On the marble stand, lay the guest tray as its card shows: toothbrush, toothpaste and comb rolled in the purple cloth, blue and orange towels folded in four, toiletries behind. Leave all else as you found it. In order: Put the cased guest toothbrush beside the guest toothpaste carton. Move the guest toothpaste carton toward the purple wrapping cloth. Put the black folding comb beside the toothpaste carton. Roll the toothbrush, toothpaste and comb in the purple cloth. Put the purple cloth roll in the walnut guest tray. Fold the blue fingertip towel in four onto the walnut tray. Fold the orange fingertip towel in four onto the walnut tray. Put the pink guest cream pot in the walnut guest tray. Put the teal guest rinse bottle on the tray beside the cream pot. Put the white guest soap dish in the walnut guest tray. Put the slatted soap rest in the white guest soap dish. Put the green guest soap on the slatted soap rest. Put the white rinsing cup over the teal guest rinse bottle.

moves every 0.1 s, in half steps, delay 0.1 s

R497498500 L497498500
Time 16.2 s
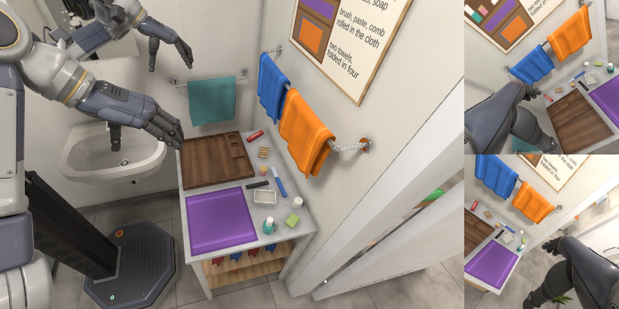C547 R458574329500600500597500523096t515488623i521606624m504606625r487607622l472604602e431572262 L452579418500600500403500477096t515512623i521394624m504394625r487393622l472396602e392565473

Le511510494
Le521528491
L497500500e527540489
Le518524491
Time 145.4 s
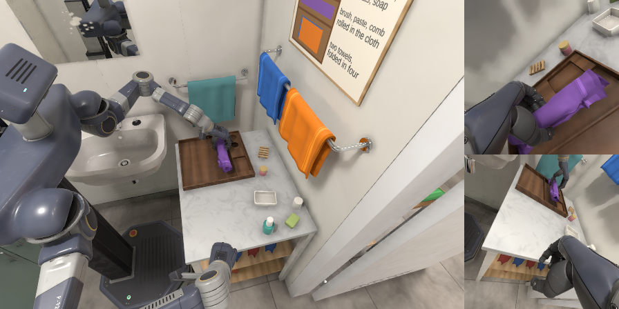C547 R488691306500600500512500599020t515523625i515571626m506544574r490540566l479539559e423629240 L486696441500600500401500486040t516485624i521430626m503430625r488431621l472410609e396631484

hold
hold
hold
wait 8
L497502500
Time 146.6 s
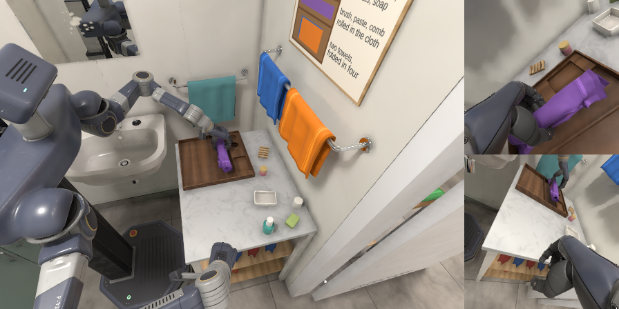C547 R488691306500600500512500599020t515523625i515571626m506544574r490540566l479539559e423629240 L486696441500600500401500486040t516485624i521430626m503430625r488431621l472410609e396631484

L497508500
L497512500
L497516500
L497520500
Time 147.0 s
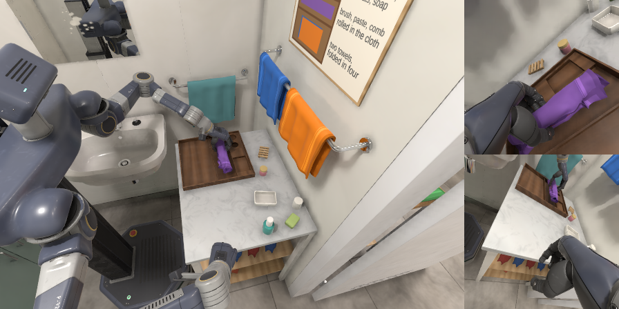C547 R488691306500600500512500599020t515523625i515571626m506544574r490540566l479539559e423629240 L486698441500600500401500486040t516485624i521430626m503430625r488431621l472410609e396633484

L497522500
L497518500
L497516500
L497514500500498500500
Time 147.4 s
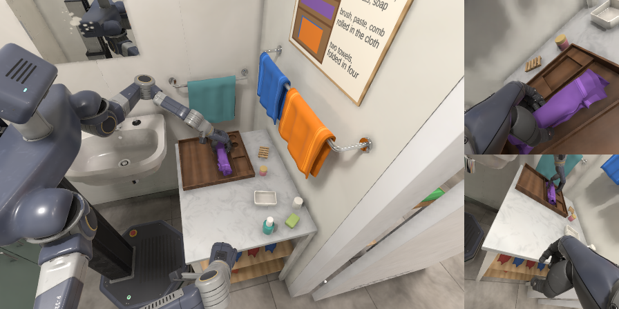C547 R488691306500600500512500599020t515523625i515571626m506544574r490540566l479539559e423629240 L486703441500600500401500486040t516485624i521430626m503430625r488431621l472410609e396636483

L497510500
hold
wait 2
Lm501505499
Lt500488499i499506499m501503500r500499500l500501500
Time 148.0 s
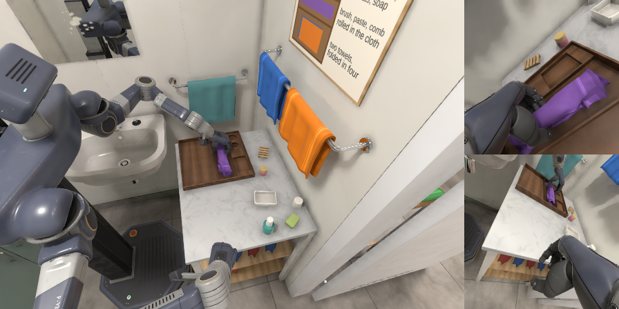C547 R488691306500600500512500599020t515523625i515571626m506544574r490540566l479539559e423629240 L486704441500600500401500485040t516485624i521430626m504430625r488430621l472410609e397637483

Lt500495500i500498500m500496500r500494501
Lt499502500i500490500m500491500r500493501l500504500
Lt499505500i500489500m500491500r500488500l500501500
Lt500507500i500490500m500491500l500502500
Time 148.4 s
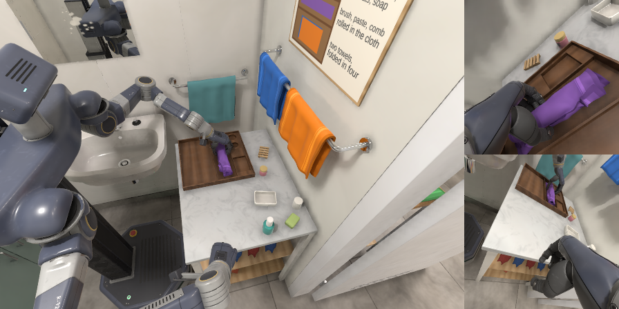C547 R488691306500600500512500599020t515523625i515571626m506544574r490540566l479539559e423629240 L486704441500600500401500485049t515485624i521421626m504422626r488423622l472413609e397637483

Lt500504500i500495500l500501500
Li500499500
hold
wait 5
L497490500
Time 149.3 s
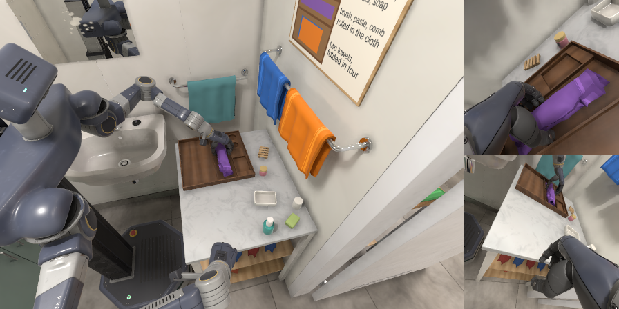C547 R488691306500600500512500599020t515523625i515571626m506544574r490540566l479539559e423629240 L486704441500600500401500485058t515489624i521417626m504417626r487417622l472414609e397637483

L497478500e501482502
L497466500e500476503
L497456500e501470502
L496450501
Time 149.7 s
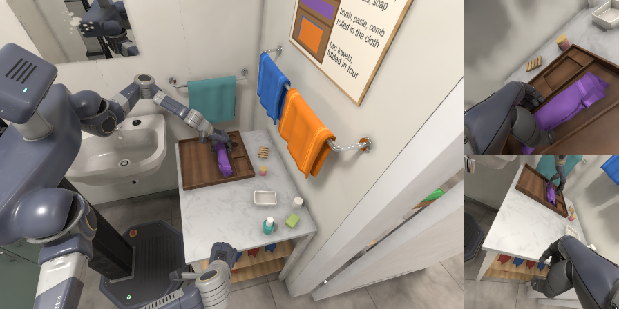C547 R488691306500600500512500599020t515523625i515571626m506544574r490540566l479539559e423630240 L486699441500600500401500485058t515489624i521417626m504417626r487417622l472414609e396633484

L494446502
L489444506502502496500
L485446510502502493500
L482452512501500492500e466474509
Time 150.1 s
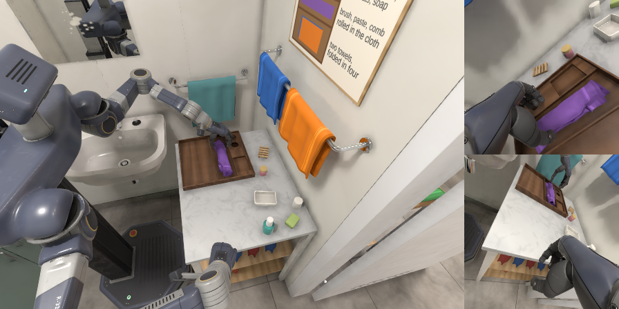C547 R488691306500600500512500599020t515523625i515571626m506544574r490540566l479539559e423630240 L484687442502600501401502485058t515489624i521417626m504417626r487417622l472414609e392627485

L481458515501500492500
L484466513499500493500
L489476509501502494500
L494488505
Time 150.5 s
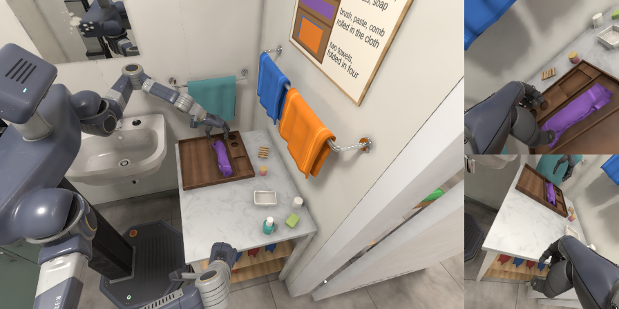C547 R488691306500600500512500599020t515523625i515571626m506544574r490540566l479539559e423629240 L481679445508600501401508485058t515489624i521417626m504417626r487417622l472414609e386624486

L497496503499500498500
hold
hold
hold
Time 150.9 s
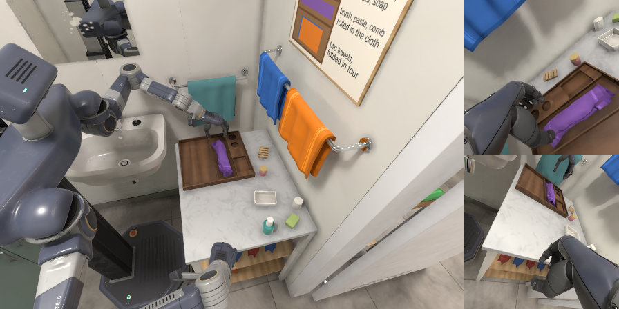C547 R488691306500600500512500599020t515523625i515571626m506544574r490540566l479539559e423629240 L481678445509600501401509486058t515489624i521417626m504417626r487417622l472414609e385624486

R497492500e504490499 L497494500e502490499
R497482500e504482502 L497484500e504480499
R497472500e504472502 L497470500e504474499
R497462500e504462502 L497460500e504464499
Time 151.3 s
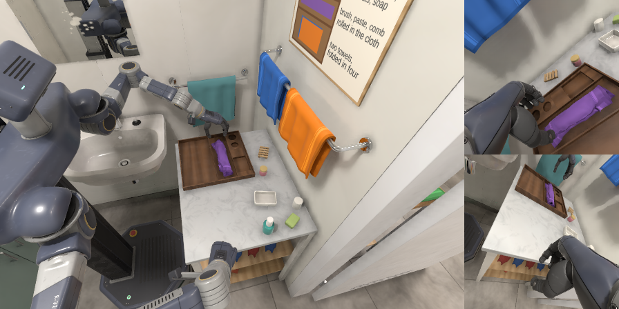C547 R488687306500600500512500599020t515523625i515571626m506544574r490540566l479539559e423625240 L481675445508600501401509486058t515489624i521417626m504417626r487417622l472414609e385620486

R497454500e504456502 L497454500e503454500
R498444501e504450502 L498444501e502448499
R498446501e504454502 L498446501e502454499
R497454500e504462502 L497454500e503460500
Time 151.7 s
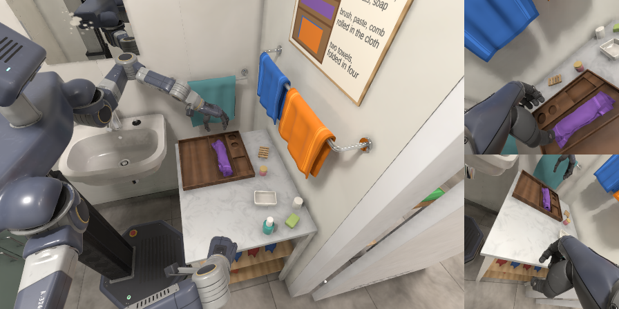C547 R488676306500600500512500599020t515523625i515571626m506544574r490540566l479539559e423615240 L481664445509600501401509486058t515489624i521417626m504417626r487417622l472414609e385609486

R497458500e504462502 L497458500e504460499
R500456500e504458502 L497458500e504458499
R500454500e504454502 L498454501e504456499
R497454500e504456502 L498454501e504456499
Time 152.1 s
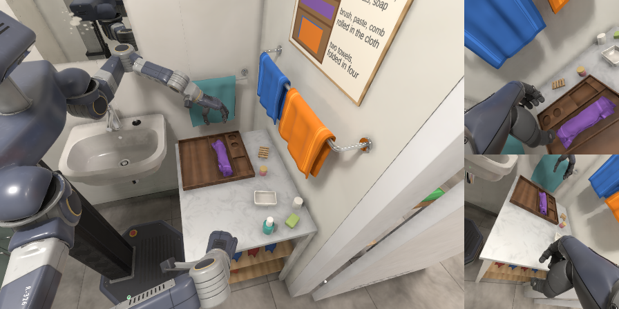C547 R488667306500600500512500599020t515523625i515571626m506544574r490540566l479539559e423606240 L481654445508600501401509486058t515489624i521417626m504417626r487417622l472414609e385600486

R497456500e503456500 L497456500e504456499
R497454500e504456502 L497456500e504456499
R497452500e504456502 L497454500e503454500
R497454500e504456502 L497454500e503456500
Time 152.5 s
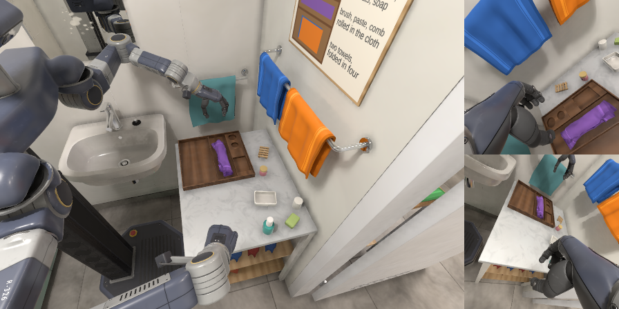C547 R488657306500600500512500599020t515523625i515571626m506544574r490540566l479539559e423596240 L481644445509600501401509486058t515489624i521417626m504417626r487417622l472414609e385590486

R498456501e504456502 L497454500e504456499
R498456501e504456502 L497454500e504456499
R497456500e504456502 L498456501e504456499
R497462500e504458502 L498462501e504460499
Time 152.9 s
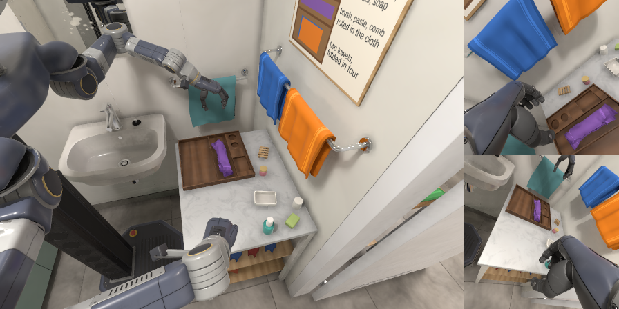C547 R488647306500600500512500599020t515523625i515571626m506544574r490540566l479539559e423586240 L481634445508600501401509486058t515489624i521417626m504417626r487417622l472414609e385580486

R497472500e504468502 L497472500e504470499
R497484500 L497484500e506486498
Le502496499
Re504498499 Le502498499
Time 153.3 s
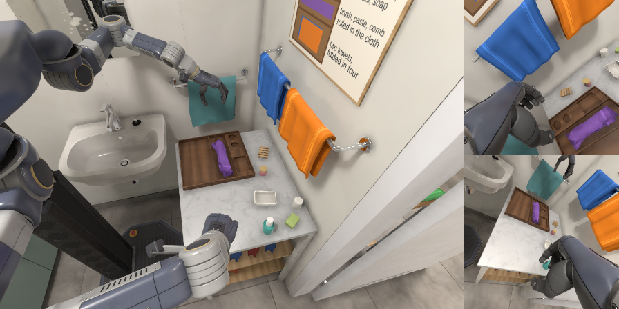C547 R488644306500600500512500599020t515523625i515571626m506544574r490540566l479539559e423582240 L481631445508600501401509486058t515489624i521417626m504417626r487417622l472414609e385576486

hold
L497498500
hold
L497498500i500499500m500501499
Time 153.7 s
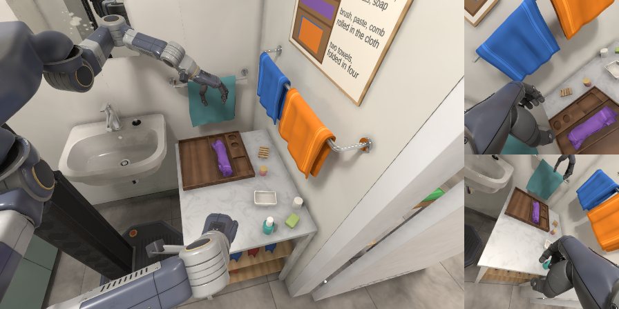C547 R488643306500600500512500599020t515523625i515571626m506544574r490540566l479539559e423581240 L481631445509600501401509486058t515489624i521417626m504417626r487417622l472414609e385576486

Lt500505501i499494501m500509498r500505499l500501500
Lt500513501i497486500m501527483r500522491l502516500
Lt500519499i495484499m502535464r502541468l505537488
Lt500517498i495484497m502528454r503536451l507545463
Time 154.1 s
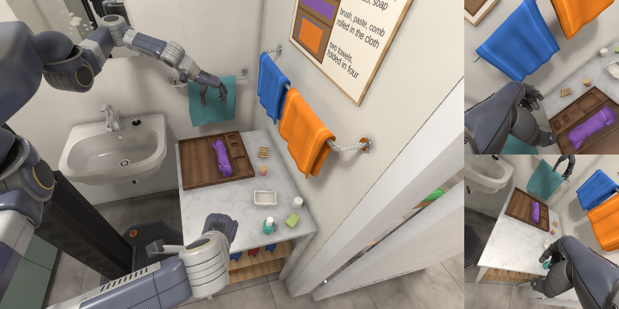C547 R488643306500600500512500599020t515523625i515571626m506544574r490540566l479539559e423581240 L481631445509600501401509486063t515502625i518404626m505444608r488441610l474433608e385576486

Lr502520459l504529453
Lt500505499r501504479l501508464
Lm500501495l500500487
Lr500499495l501499496
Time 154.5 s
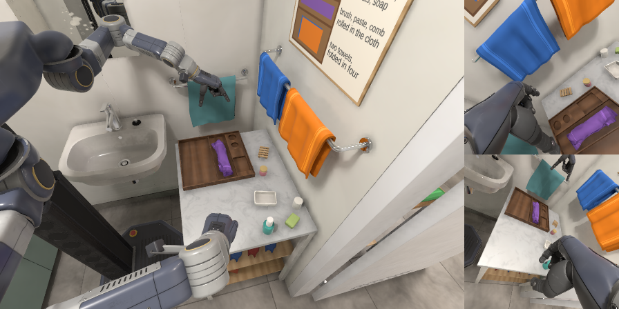C547 R488643306500600500512500599020t515523625i515571626m506544574r490540566l479539559e423581240 L481631445509600501401509486072t515512623i515395624m506456575r490461570l478461561e385576486

Lm500500499r500499496
Lr500500498
Lr500500499l500500499
hold
L499490498502500499500t500491502i500512502
L503474495502498496500t500486502i500517502
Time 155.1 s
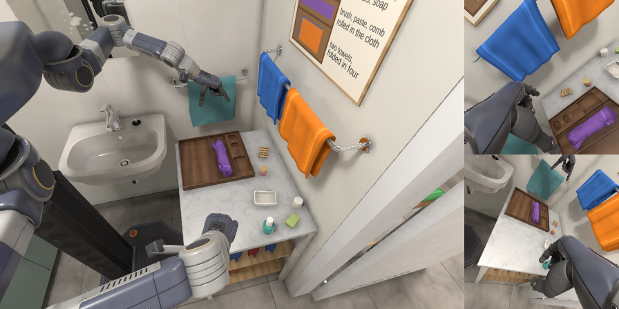C547 R488643306500600500512500599020t515523625i515571626m506544574r490540566l479539559e423581240 L481631445509600501401509486072t515512623i515395624m506457574r490460566l479461560e385576486

L508454488502496493500t500486501i500515501
L515436483502496490500i500511500
L523422481503494487500i500510500
L531416478501494486500i500504500e532486492
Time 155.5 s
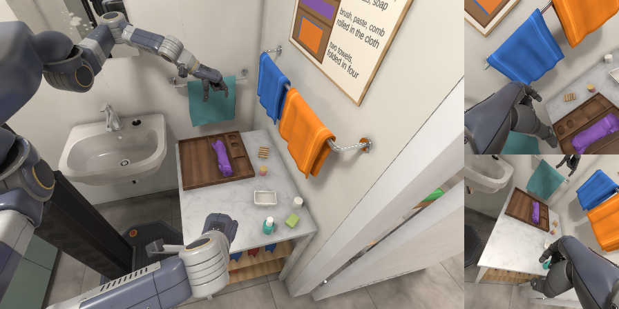C547 R488643306500600500512500599020t515523625i515571626m506544574r490540566l479539559e423581240 L484620443515599503403515483046t515496627i515414626m506457574r490460566l479461560e388571485

L537416475503494485500t500498498i500504500e542492489
L542420476503494485500t500491500e553506486
L545426476503496485500t500498500i500503500e556502480
L547436475503496487500t500494500i500508499m500500498r500499498l500500498
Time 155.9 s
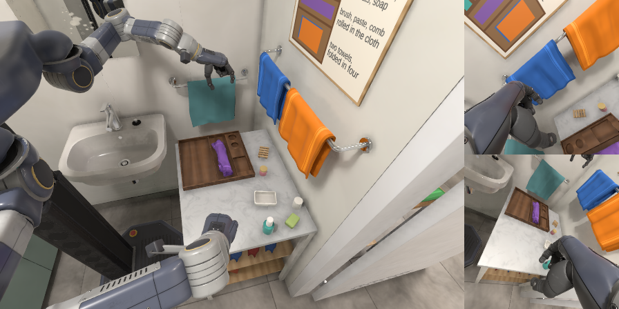C547 R488644306500600500512500599020t515523625i515571626m506544574r490540566l479539559e423581240 L494602438525597506406526479039t515491625i515419626m506457574r490460566l479461560e399571482

L551444474503498487500t500498500i500500499m500500501r500499500l500499500e557494475
L554452474503500487500i500498500m500500501r500500501l500500501e560510472
L558460476503500487500t500497500m500500501r500500501l500500501e557508469
L564464474503498487500
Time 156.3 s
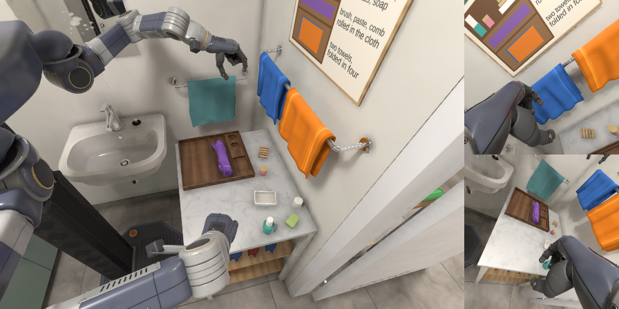C547 R488643306500600500512500599020t515523625i515571626m506544574r490540566l479539559e423581240 L506590432533594508408534479036t515489625i515420625m506457575r490460566l479461560e411570476

L571466473503500487500
L577470474503500487500
L578476476501500489500e553494454
L576482477502500490500e549492453
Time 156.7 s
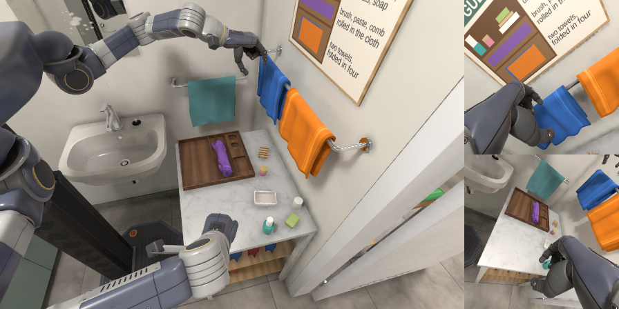C547 R488643306500600500512500599020t515523625i515571626m506544574r490540566l479539559e423581240 L523583426541591510412542479034t515487625i515420625m506457574r490460566l478461560e423569467

L567486482504500492500
L550492485502500493500
L531496493
R497498503 L512500498
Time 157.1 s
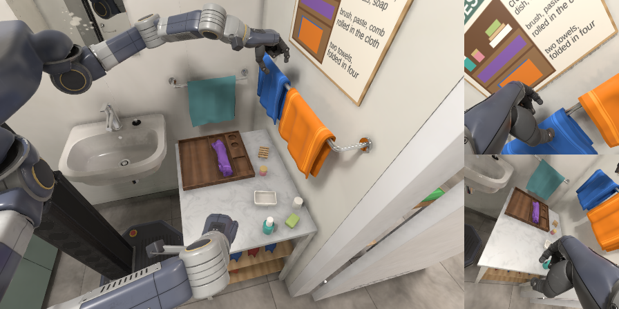C547 R488644306500600500512500599020t515523625i515571626m506544574r490540566l479539559e423581240 L537581422545589511414546480034t515487625i515420625m506457574r490460566l478461560e430568459

hold
hold
hold
hold
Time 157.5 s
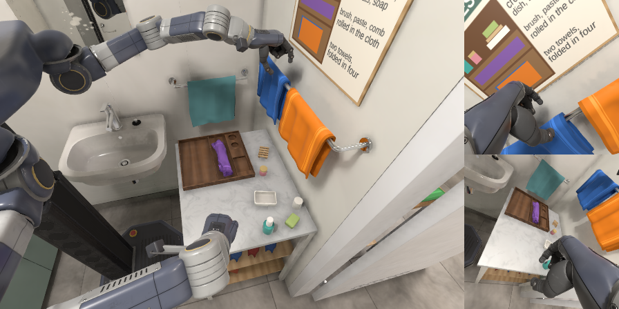C547 R488643306500600500512500599020t515523625i515571626m506544574r490540566l479539559e423581240 L538581422545588511414547480034t515487625i515420625m506457574r490460566l478461560e431568459

L497498503
hold
L495498504
hold
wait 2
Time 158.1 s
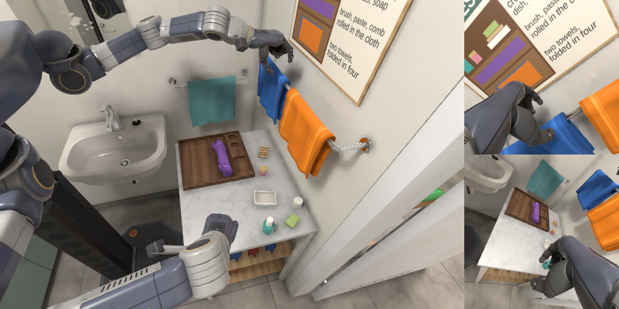C547 R488643306500600500512500599020t515523625i515571626m506544574r490540566l479539559e423581240 L538581423545588511414547480034t515487625i515420625m506457574r490460566l478461560e431568459

L499506498
L502514499
L503520497
L506526498
L508530501e505514496
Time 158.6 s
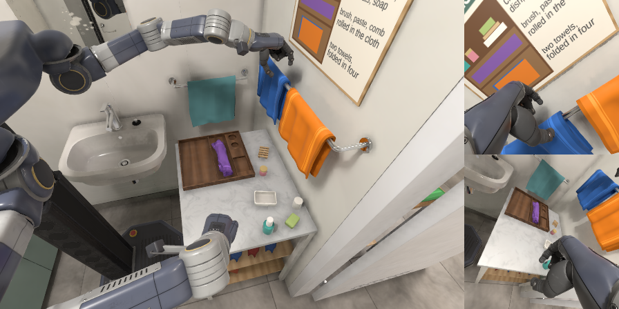C547 R488644306500600500512500599020t515523625i515571626m506544574r490540566l479539559e423581240 L539584422545588511414547480034t515487625i515420625m506457574r490460566l478461560e432571458

L508534504e505512496
L511530504
L511526504
L508520504
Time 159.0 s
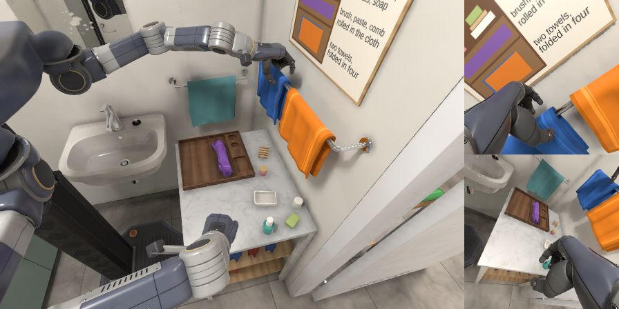C547 R488643306500600500512500599020t515523625i515571626m506544574r490540566l479539559e423581240 L542591422545588511414547480034t515487625i515420625m506457574r490460566l478461560e432574457

L505514503
L501506504
hold
hold
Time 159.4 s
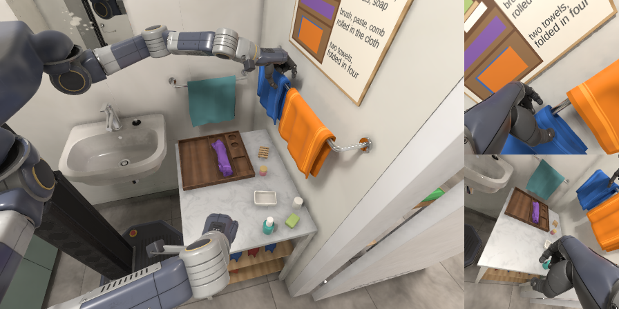C547 R488644306500600500512500599020t515523625i515571626m506544574r490540566l479539559e423581240 L543594423545588511414547480034t515487625i515420625m506457574r490460566l478461560e433575457

hold
Lt500496500i500504500
Lt500495500i500505500
Lt500495500i500505500
Lt500495500i500505500
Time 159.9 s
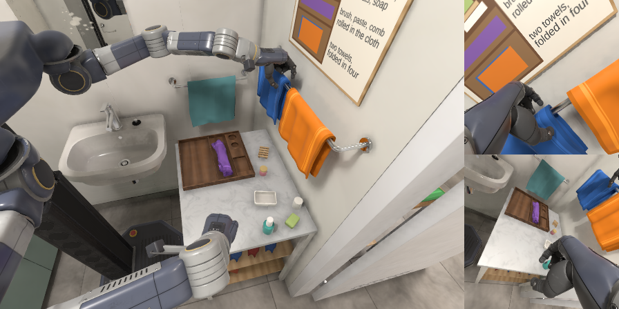C547 R488644306500600500512500599020t515523625i515571626m506544574r490540566l479539559e423581240 L543594423545588511414547480027t515482625i515424626m506457574r490460566l478461560e433575457

Lt500496500i500505500
Lt500496500i500505500
Lt500495500i500505500
Lt500495500i500505500
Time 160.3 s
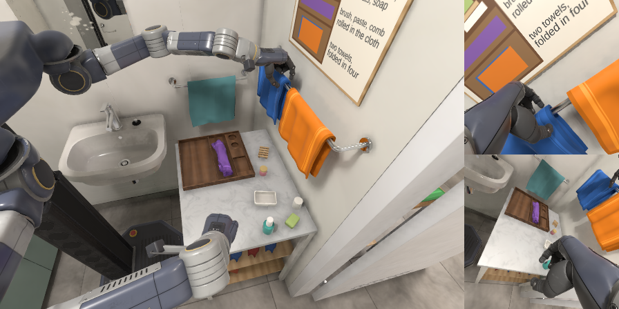C547 R488643306500600500512500599020t515523625i515571626m506544574r490540566l479539559e423581240 L543594423545588511414547480020t515478625i515430626m506457574r490460566l478461560e433575457

Lt500495500i500505500
Lt500495500i500505500
Lt500494500i500506500
Lt500494500i500506500
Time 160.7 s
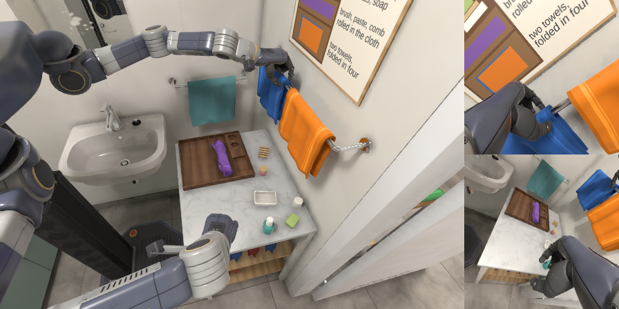C547 R488643306500600500512500599020t515523625i515571626m506544574r490540566l479539559e423581240 L543594423545588511414547480011t515472625i516435626m506457574r490460566l478461560e433575457

Lt499494500i500506500
Lt500493499i501507499
L498500501t500491499i501508499
Lt500493498i501507498
